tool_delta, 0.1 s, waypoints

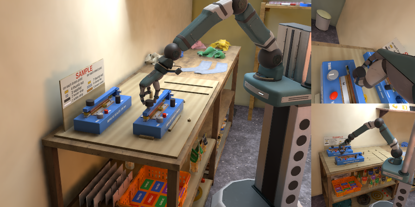R -24 550 1406, 0 100 0, -93 0 -36, 20, tips 16 22 124, 15 70 125, 7 45 62. Base. Camera 701, 0 37 93, 100 -1 0

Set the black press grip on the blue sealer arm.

R499501512500500501484t500511498i502489498m500499501 B501500500
